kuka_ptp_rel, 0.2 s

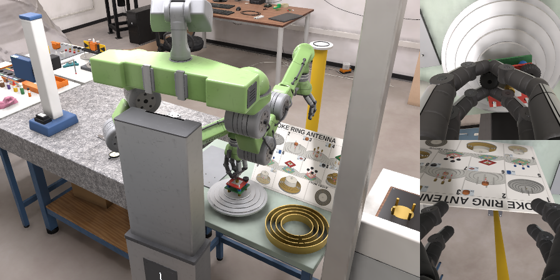R joints 2 27 87 1 115 153 24, 590 -214 344, 0 0 -100, 0 100 0, 100, tips 18 -58 146, 18 58 147, -18 58 147, -18 -58 147. L joints -42 -36 87 54 48 -132 163, 350 -39 125, 0 0 -100, -29 -96 0, 0, tips 18 5 146, 18 -6 146, -18 -6 146, -18 5 146. Torso joints 825. Base. Camera -971 -641 1139, 76 41 -50, 47 -88 -2

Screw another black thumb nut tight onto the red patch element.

R: GRIP(100.4)
L: PTP_REL {A1 0.10, A2 1.16, A3 -2.78, A4 2.76, A5 1.35, A6 -2.07, A7 -21.05}
L: GRIP(0.3)
L: SET_thumb({thumb_x 0.1, thumb_y -1.1, thumb_z -1.3})
L: SET_index({index_x 0.0, index_y 1.5, index_z -1.4})
L: SET_middle({middle_x 0.0, middle_y 1.6, middle_z -1.3})
L: SET_ring({ring_x 0.0, ring_y -1.7, ring_z -1.5})
